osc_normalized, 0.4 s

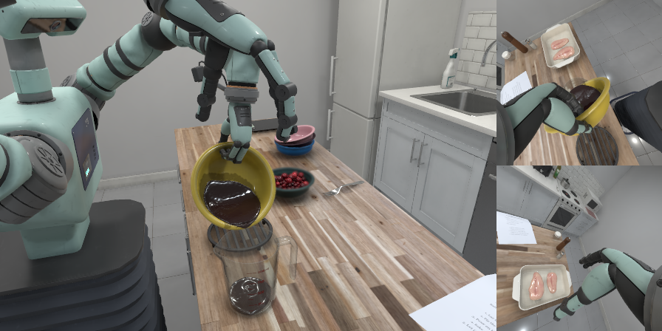R 336 -460 468, 0 0 -100, 67 -74 0, 81, tips 13 -10 103, 18 89 104, 3 90 105. L 361 -144 298, -36 43 -83, -21 83 52, 2, tips 8 -19 106, 17 -33 91, 4 -35 89. Camera 271 -773 561, 20 89 -41, 97 -23 -4

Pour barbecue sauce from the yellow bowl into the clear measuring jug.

[0.003, 0.002, 0.000, 0.000, 0.000, 0.000, -1.00, 0.000, 0.000, 0.000, 0.000, 0.000, 0.000, 0.000, 0.000, 0.000, 0.000, 0.000, 0.000, 0.002, 0.007, 0.000, 1.00, 0.000, 0.000, 0.000, 0.000, 0.000, 0.000, 0.000, 0.000, 0.000]
